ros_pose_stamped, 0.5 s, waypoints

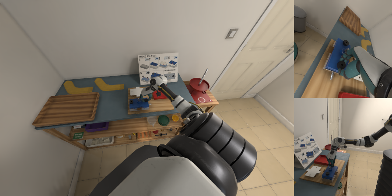R 451 -390 894, 1 0 -100, 66 75 0, 23, tips 14 27 124, 24 66 125, 6 65 125, -10 43 56, -22 41 51. Base. Head -41 50. Camera 51 -57 1539, 49 -42 -77, -65 -76 0
pose: {position: {x: 0.4505, y: -0.3895, z: 0.8937}, orientation: {x: 0.355, y: 0.935, z: 0.000, w: 0.003}}
gripper: {position: 0.0234}
thumb: {thumb_x: 0.0142, thumb_y: 0.0270, thumb_z: 0.1239}
index: {index_x: 0.0239, index_y: 0.0659, index_z: 0.1252}
middle: {middle_x: 0.0058, middle_y: 0.0649, middle_z: 0.1251}
ring: {ring_x: -0.0096, ring_y: 0.0427, ring_z: 0.0560}
little: {little_x: -0.0216, little_y: 0.0413, little_z: 0.0513}
base: {forward: 0.0000, left: 0.0000, turn_left: 0.000}
head: {pan: -0.711, tilt: 0.868}

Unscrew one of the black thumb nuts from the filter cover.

pose: {position: {x: 0.4490, y: -0.3882, z: 0.8937}, orientation: {x: 0.544, y: 0.839, z: 0.001, w: 0.000}}
gripper: {position: 0.0309}
thumb: {thumb_x: 0.0141, thumb_y: 0.0224, thumb_z: 0.1241}
index: {index_x: 0.0239, index_y: 0.0703, index_z: 0.1254}
middle: {middle_x: 0.0058, middle_y: 0.0693, middle_z: 0.1255}
ring: {ring_x: -0.0101, ring_y: 0.0423, ring_z: 0.0561}
little: {little_x: -0.0212, little_y: 0.0411, little_z: 0.0512}
base: {forward: 0.0000, left: 0.0000, turn_left: 0.001}
